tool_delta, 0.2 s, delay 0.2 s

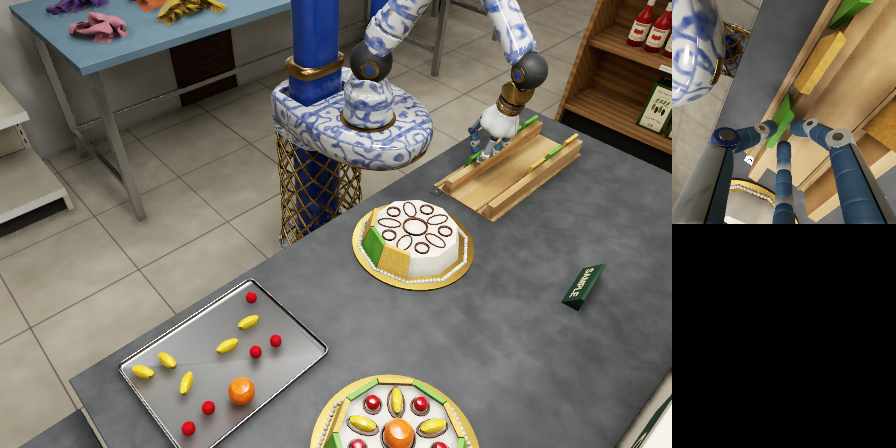R 369 756 1055, -17 97 18, 65 25 -72, 19, tips 0 -17 147, 15 9 147, -16 9 147. Base. Camera 1675, 1 69 73, 100 -1 0

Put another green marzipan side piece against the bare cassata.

R500500504500500500490t500500500i493495500m506496500 B500500500
